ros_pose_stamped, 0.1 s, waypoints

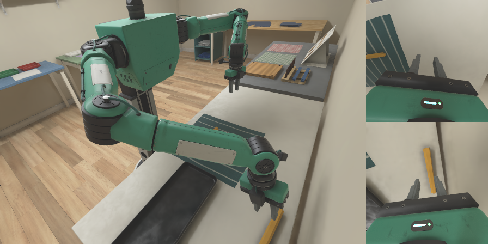R 777 -278 81, 25 -2 -97, 96 -9 25, 38. L 422 266 140, 0 -1 -100, 33 94 -1, 34. Base. Camera 785 -597 618, -53 60 -60, 79 61 -10
right_pose: {position: {x: 0.7769, y: -0.2776, z: 0.0809}, orientation: {x: 0.732, y: 0.670, z: 0.086, w: 0.091}}
right_gripper: {position: 0.0381}
left_pose: {position: {x: 0.4218, y: 0.2660, z: 0.1402}, orientation: {x: 0.166, y: 0.986, z: -0.003, w: 0.002}}
left_gripper: {position: 0.0344}
base: {forward: 0.0000, left: 0.0000, turn_left: 0.000}

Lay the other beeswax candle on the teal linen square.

right_pose: {position: {x: 0.7977, y: -0.2958, z: 0.0316}, orientation: {x: 0.732, y: 0.669, z: 0.087, w: 0.091}}
left_pose: {position: {x: 0.4224, y: 0.2661, z: 0.1399}, orientation: {x: 0.166, y: 0.986, z: -0.003, w: 0.001}}
base: {forward: -0.0001, left: -0.0001, turn_left: 0.000}
